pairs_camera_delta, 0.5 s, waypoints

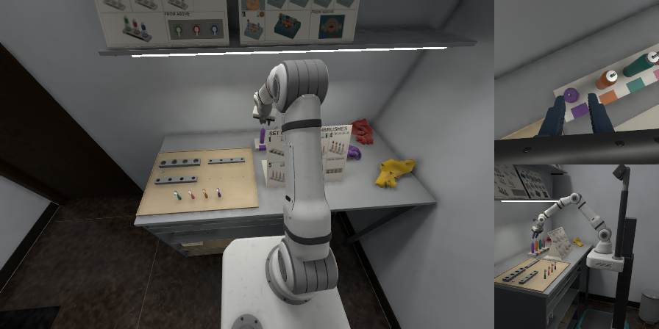R 101 -233 914, 14 22 97, 96 22 -18, 30. Base. Camera 759, 0 -63 -77

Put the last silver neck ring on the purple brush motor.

position x=-182 y=+73 z=-6 rotation rx=-2.4 ry=-6.4 rz=-6.4 | base forward=+0 left=+0 turn_left=+0.0
